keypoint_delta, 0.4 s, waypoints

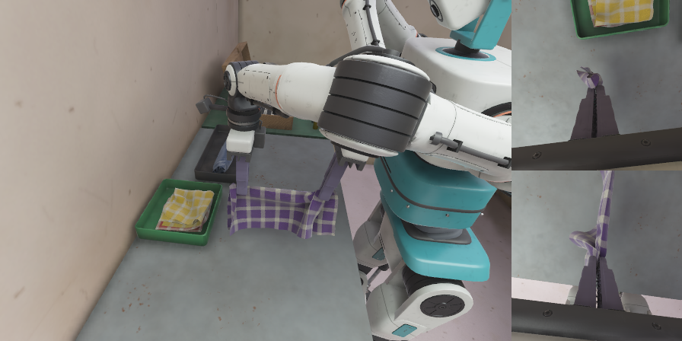R 176 421 506, -17 98 2, 11 0 99, 3. L -13 432 528, 0 100 1, 11 -1 99, 3. Base. Camera 624, 2 58 81, 100 -4 0

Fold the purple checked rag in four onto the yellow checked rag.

R497535497505501495506502504 L500530497499501504498501495 B500500500
